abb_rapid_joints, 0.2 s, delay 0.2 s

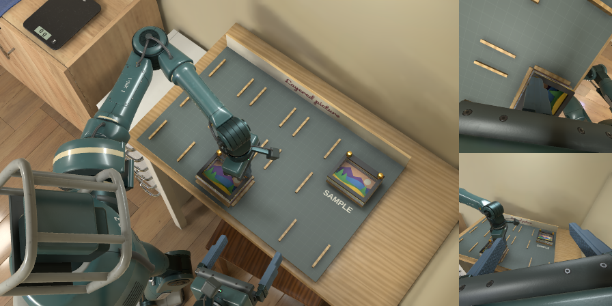R joints 67 29 -26 136 -112 78 10, 373 -18 1288, 51 82 -25, 84 -42 34, 110. L joints 89 70 -92 126 -95 82 27, 378 266 979, 11 -5 -99, -49 -87 -1, 0. Torso joints 423. Base. Camera 381 -289 2379, -3 40 -92, 100 -5 -5
T_ROB_R: MoveAbsJ [66.8,29.0,-26.1,136.1,-111.7,77.9,9.7], vmax, fine, tool0;
T_ROB_R: g_MoveTo 110.0;
T_ROB_L: MoveAbsJ [89.3,70.4,-91.9,126.1,-95.0,82.3,26.6], vmax, fine, tool0;
T_ROB_L: g_MoveTo 0.0;
Set_torso [422.6];
Set_base [0.0,0.0,0.0];

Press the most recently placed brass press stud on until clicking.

T_ROB_R: MoveAbsJ [67.3,28.9,-26.0,136.0,-111.5,78.1,9.9], vmax, fine, tool0;
T_ROB_L: MoveAbsJ [90.6,73.2,-90.4,128.1,-92.4,84.5,25.6], vmax, fine, tool0;
T_ROB_L: g_MoveTo 0.2;
Set_torso [421.5];
Set_base [0.2,-0.1,0.0];
